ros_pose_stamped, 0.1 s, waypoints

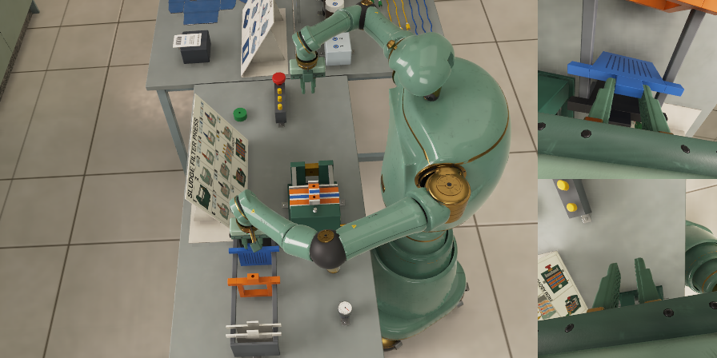R 359 -345 239, -1 -1 -100, -100 0 1, 20. L 558 172 133, 1 0 -100, 100 -1 1, 31. Base. Camera 423 969 1584, 5 -58 -81, -100 2 -7
right_pose: {position: {x: 0.3588, y: -0.3445, z: 0.2394}, orientation: {x: 0.706, y: -0.708, z: 0.000, w: 0.006}}
right_gripper: {position: 0.0204}
left_pose: {position: {x: 0.5577, y: 0.1720, z: 0.1333}, orientation: {x: 0.711, y: 0.703, z: 0.003, w: 0.003}}
left_gripper: {position: 0.0313}
base: {forward: 0.0000, left: 0.0000, turn_left: 0.000}

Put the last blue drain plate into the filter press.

right_pose: {position: {x: 0.3587, y: -0.3445, z: 0.2394}, orientation: {x: 0.706, y: -0.708, z: 0.000, w: 0.006}}
left_pose: {position: {x: 0.5575, y: 0.1722, z: 0.1329}, orientation: {x: 0.711, y: 0.703, z: -0.001, w: 0.003}}
left_gripper: {position: 0.0003}
base: {forward: 0.0002, left: 0.0000, turn_left: 0.000}
